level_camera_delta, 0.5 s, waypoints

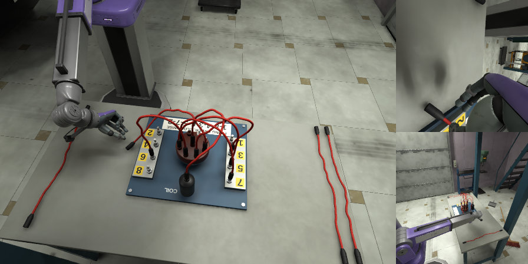R -279 757 516, 70 69 -18, -14 38 91, 27, tips 15 26 122, 23 68 123, 6 69 123, -8 31 78, -18 32 70. Base. Camera 823, 2 82 57, 100 -2 0

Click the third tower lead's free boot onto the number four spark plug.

R500512494509494496501t499499500i500500500m500499500r500500500l500500500 B500499500
